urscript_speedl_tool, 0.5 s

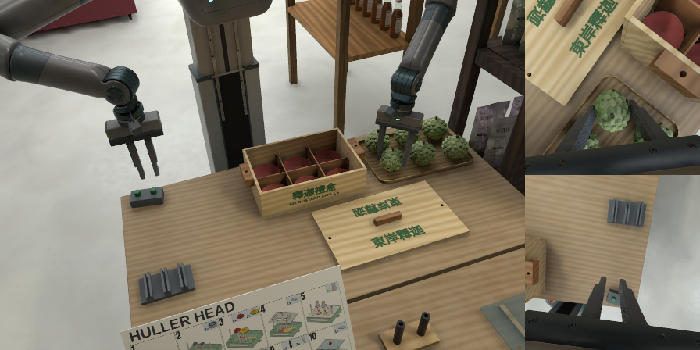R -361 746 893, 0 100 0, -97 0 -26, 26. L 338 923 1094, -7 99 -12, -87 0 49, 70. Base. Camera 1692, -5 66 75, 100 8 0

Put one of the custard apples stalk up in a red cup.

speedl(in_tool([0.000, 0.000, 0.000, 0.00, 0.00, 0.00]), a=5) # right
rq_move(203) # right
speedl(in_tool([0.049, 0.024, -0.179, 0.00, 0.01, 0.00]), a=5) # left
rq_move(121) # left
set_base([0.000, 0.000, 0.000])
